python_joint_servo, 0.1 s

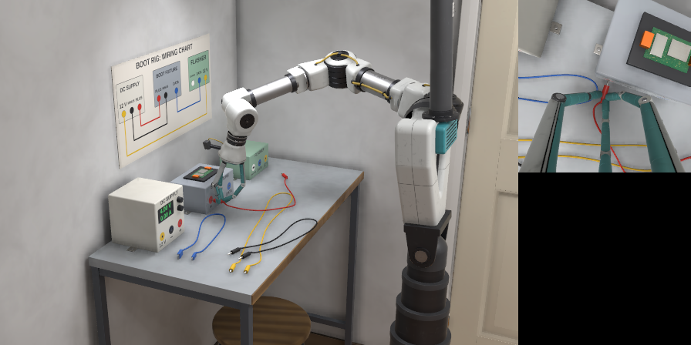R joints 106 29 -112 82 -90 66 -27, 666 -81 47, 26 0 -96, -15 -99 -5, 5, tips 0 -11 199, 4 6 198, -6 6 197. Torso joints 302. Base. Camera -355 1669 914, 42 -83 -36, -89 -45 -1
arm.servo_j([1.844, 0.503, -1.958, 1.432, -1.576, 1.143, -0.472])
arm.gripper.move(0.005)
arm.move_thumb(0.000, -0.011, 0.199)
arm.move_index(0.004, 0.006, 0.198)
arm.move_middle(-0.006, 0.006, 0.197)
torso.move(0.302)
base.move(0.000, 0.000, 0.000)

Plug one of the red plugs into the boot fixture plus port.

arm.servo_j([1.852, 0.511, -1.968, 1.463, -1.636, 1.104, -0.426])
arm.gripper.move(0.011)
arm.move_thumb(0.000, 0.007, 0.192)
arm.move_index(-0.013, -0.008, 0.189)
arm.move_middle(0.012, -0.007, 0.189)
